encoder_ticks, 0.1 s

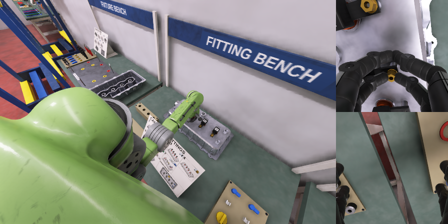R joints 78 -55 96 67 127 139 -16, 148 -494 167, 0 0 -100, 42 91 0, 126, tips 18 -74 147, 18 74 147, -18 74 147, -18 -74 147. L joints 0 -9 80 22 33 -103 8, 566 194 99, 13 -1 -99, -91 40 -12, 0, tips 19 5 145, 18 -5 145, -18 -12 146, -18 11 146. Torso joints 843. Base. Head 38 53. Camera 92 45 807, 47 37 -80, 61 -79 0
2930,1427,3143,2810,3491,3630,1870,126,18,-74,147,18,74,147,-18,74,147,-18,-74,147,2049,1946,2958,2300,2425,872,2144,0,19,5,145,18,-5,145,-18,-12,146,-18,11,146,843,0,0,2048,2479,2651

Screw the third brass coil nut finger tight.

2931,1426,3143,2810,3491,3629,1870,126,18,-74,147,18,74,147,-18,74,147,-18,-74,147,2057,1917,2946,2359,2436,852,1812,0,19,-16,131,18,26,124,-18,23,124,-18,-24,124,843,0,0,2048,2478,2651
